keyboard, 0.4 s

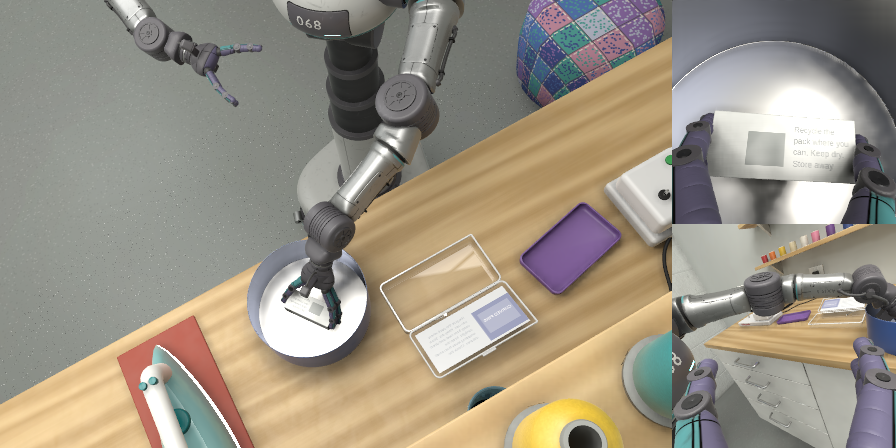R -257 864 646, 89 7 -44, -45 25 -86, 83, tips 0 -50 96, 8 49 97, -8 49 97. L -168 1043 289, -29 79 -54, -89 -2 45, 83, tips 0 48 96, 8 -46 97, -8 -50 96. Camera 1927, -11 91 39, 99 12 0

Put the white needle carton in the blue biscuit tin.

L> f3 w1 x13 thumb 0 5 -2 index 0 -4 -1 middle 0 -5 -2
